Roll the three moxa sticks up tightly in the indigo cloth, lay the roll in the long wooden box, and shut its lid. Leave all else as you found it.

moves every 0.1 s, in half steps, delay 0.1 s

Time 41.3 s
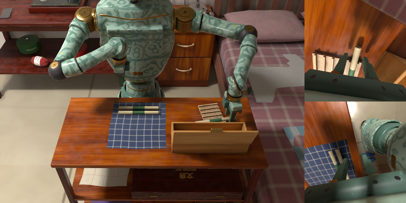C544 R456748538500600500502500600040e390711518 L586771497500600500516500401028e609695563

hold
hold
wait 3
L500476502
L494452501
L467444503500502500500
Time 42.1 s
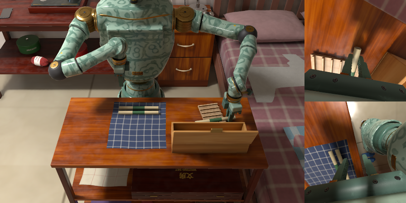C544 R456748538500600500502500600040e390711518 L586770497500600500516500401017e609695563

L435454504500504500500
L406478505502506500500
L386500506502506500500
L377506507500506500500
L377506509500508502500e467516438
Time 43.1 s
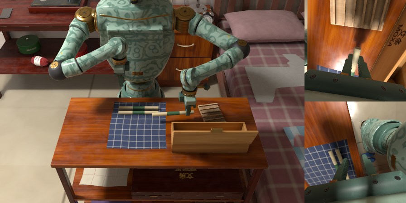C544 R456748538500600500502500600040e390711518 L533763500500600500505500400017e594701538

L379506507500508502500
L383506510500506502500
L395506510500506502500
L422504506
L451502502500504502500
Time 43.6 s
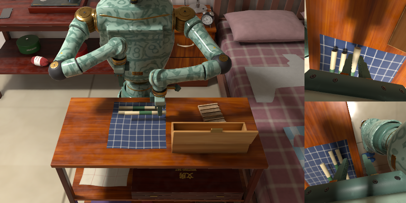C544 R456748538500600500502500600040e390711518 L501765502501600500499500400017e571707520

L477500503
hold
hold
hold
hold
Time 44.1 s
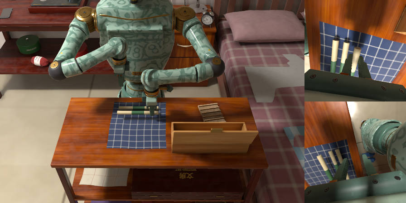C544 R456748538500600500502500600040e390711518 L494766503500600500497500400017e565708518

hold
hold
L502498500
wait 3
L500516502
L500532502
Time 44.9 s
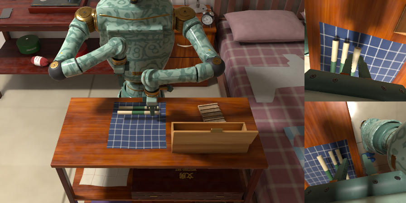C544 R456748538500600500502500600040e390711518 L495766503500600500497500400017e565708518

L500538500
L500534500
L500520502
hold
hold
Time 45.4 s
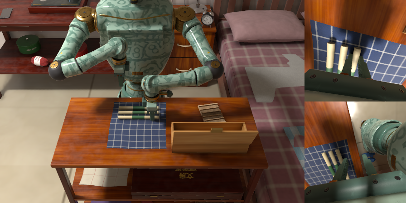C544 R456748538500600500502500600040e390711518 L494774503500600500497500400017e565713519

hold
hold
L502502500500500500510
L502502500500500500508
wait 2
R500506498 L498484502
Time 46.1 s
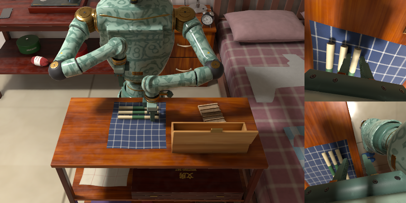C544 R456748538500600500502500600040e390711518 L495774503500600500497500400025e565713519

R503516494 L500462502
R504530490 L503454523
R504544485500502500500 L506464562
R507550483 L510480589500500500515
R507552481 L512494603
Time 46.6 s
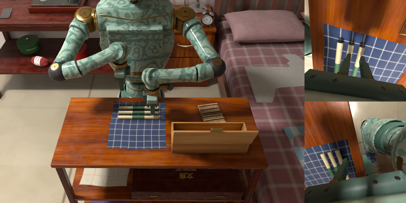C544 R456755536500600501502499600040e388714520 L495766509500600500497500400025e567709519

R505544483 L511500595
R504532488 L509502572e503506505
R503518494498502500500 L505500543
R500508498 L501500520
hold
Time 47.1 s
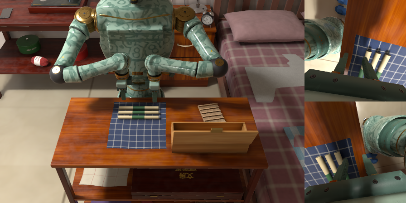C544 R458765532499600500503500600040e388720522 L498765530500600499497499400040e570711521

hold
hold
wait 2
R502496500
hold
R500498502
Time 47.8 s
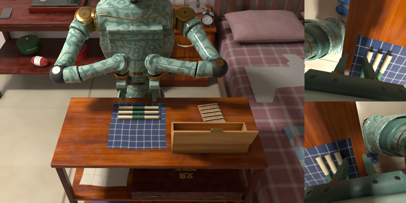C544 R458765532500600500503500600040e388720522 L498765531500600500497500400040e569712521

hold
hold
R500518498 L502518500
R499534494 L502534500
R499534494 L500536500
R501530496 L500530500
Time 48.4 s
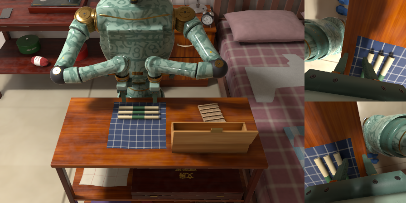C544 R458769531500600500503500600040e387722523 L498769531500600500497500400040e570714522

R500524498 L500522502
R500516500 L500516502
R500508500 L500508500
hold
L500504500
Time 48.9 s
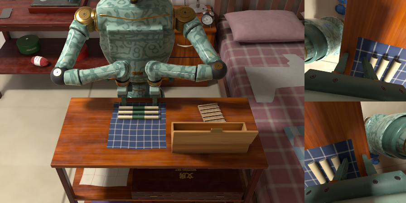C544 R458775531500600500503500600040e387725525 L498774531500600500497500400040e570717523

hold
L500504500500500498500
R500504500
R500506500
hold
hold
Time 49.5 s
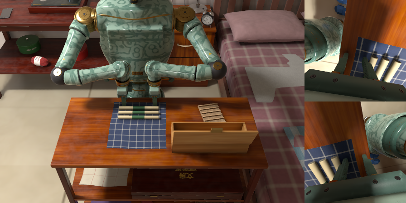C544 R458775531500600500503500600040e387725525 L498774531500600499497499400040e569717523

R500504502502500500491 L500504502502500500492
R500504502502500500482 L500502502500500500482
R499504504 L501502504
R499504506502500500490 L501502506502500500490
R501504506
R501504506500500500494 L501504504502500500494
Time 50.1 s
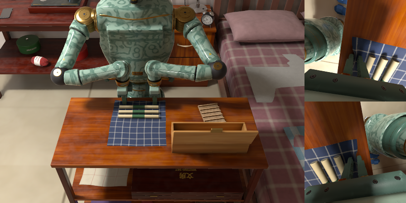C544 R458775531500600500503500600012e387725525 L498774531500600499497499400012e569717523

R499504506500500500494 L501504506500500500494
R499504506502500500495
hold
hold
hold
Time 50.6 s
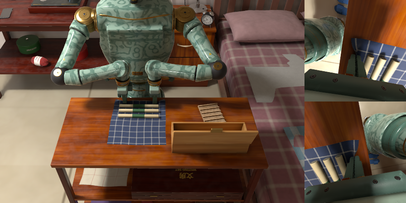C544 R458775531500600500503500600002e387725525 L498774531500600499497499400003e570717523

hold
R499502504 L501502504
R499496508 L501496508
R500490512 L500490512502500498495
R501490516 L501490518
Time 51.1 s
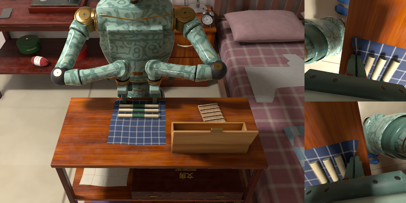C544 R458775532500600500503500600002e387725525 L498774532500600499497499400003e570717523

R501492518 L501490520500500500500
R499478506 L499478506
R498464486 L499464484
R498462461 L498462461
R499468443 L499468443
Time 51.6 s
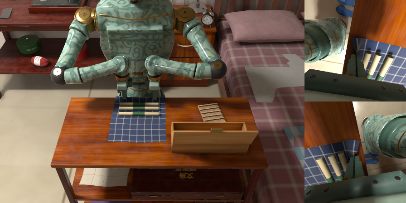C544 R458769533500600500503500600002e387722524 L498769533500600500497500400002e569714522

R499478429 L499478429
R498490421 L498488421
R497500418 L497500418
R496506420e500476490 L496506420
R498512425e504478488 L497512427
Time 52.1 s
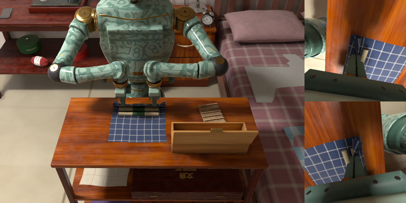C544 R457765514499600501503499600002e387716521 L497764514500600500497500400002e569708520

R498516433e507492493 L498516433
R498522447e509504497 L498522447
R500526462e508510501 L500528464
R501532482e505514505 L501532482
R501530496 L499530496
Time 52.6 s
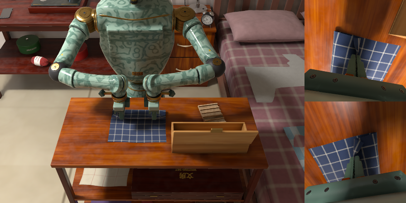C544 R457770497499600501503499600002e389714519 L497770497500600500497500400002e565709518

R500518500 L500518502
R500506502500500498500
hold
hold
R500500498500500500510 L500500498500500500510
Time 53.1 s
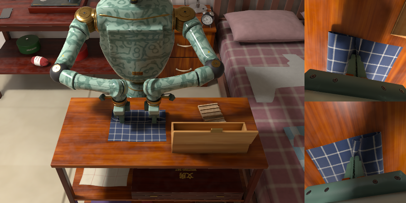C544 R457774496500600500503500600002e389716520 L497774496500600499497499400002e565711519

R499500494 L499500494
R499496492 L499496492
R499490494 L499490492
R501472496 L501472496
R500456502 L500456502
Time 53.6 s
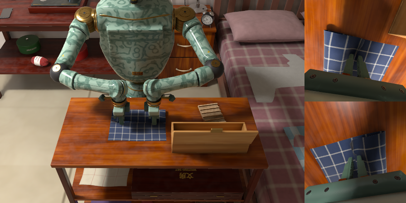C544 R457774495500600501503499600012e390716520 L497773495500600500497500400012e564711518

R500454524 L500454524
R502464553500500500532 L502464553502500500532
R504480580 L502480579
R502496591500500502500 L502496591500500500500
R502504577 L502502577
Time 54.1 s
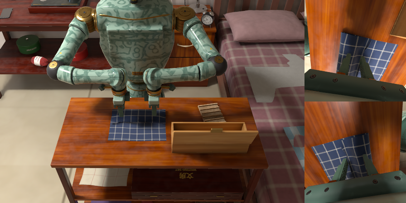C544 R457764505501600500503500600044e387712519 L497763505500600500497500400041e568707519

R501504555 L504502553
R502502529 L502504529
hold
hold
L500498502
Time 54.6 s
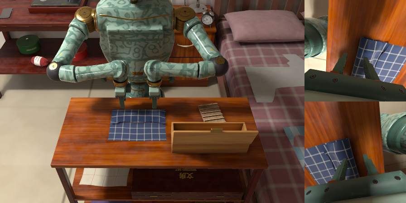C544 R457765517500600500503500600044e386714520 L498764517500600500497500400044e570709520

hold
hold
hold
hold
hold
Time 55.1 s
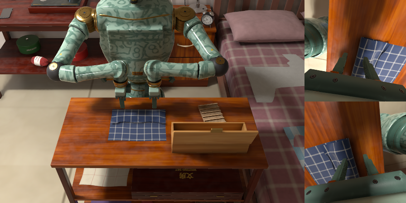C544 R457765517500600500503500600044e386714520 L497764517500600500497500400044e570709520

R499512506 L501512506
R501524508 L500526510
R501528508 L500528512
R501524506 L501524508
R498514486 L500514488e498498498
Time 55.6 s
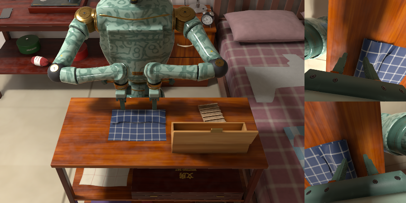C544 R458770519500600500503500600044e386717521 L498769519500600500497500400044e570712521

R498504463 L498504463
R499500445 L499500445
R498500437 L498500435
R498500435 L498500433
R498500433 L498498433
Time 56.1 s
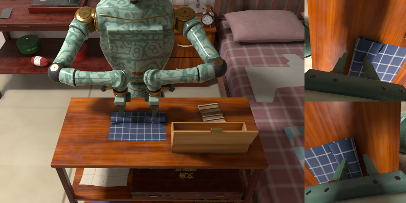C544 R457771506500600500503500600043e387716521 L497770506500600500497500400044e568710520

R498502433 L498500433
R498502433 L499500431
R498500433500500498500 L496500433
R498500435 L496498435
R498500433 L498498433
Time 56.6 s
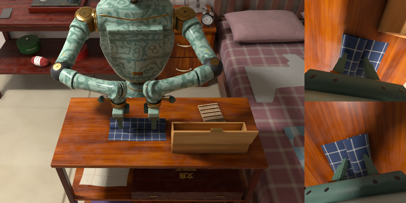C544 R457771487500600501503499600044e392713518 L497770487500600500497500400044e563708517

R498500435 L498500435
R499500445 L499500443
R499494457 L499494457
R499478478 L499478478
R500462500 L498462500
